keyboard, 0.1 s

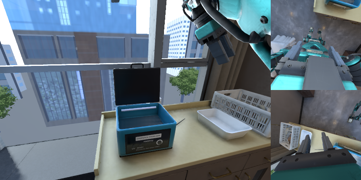R 295 16 362, 54 83 -16, -74 37 -57, 40. L -74 -70 139, 0 100 0, 98 0 21, 94. Camera 523, 0 34 94, 100 0 0

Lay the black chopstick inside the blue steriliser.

R> d10 f13 w17 k1 q3 l4
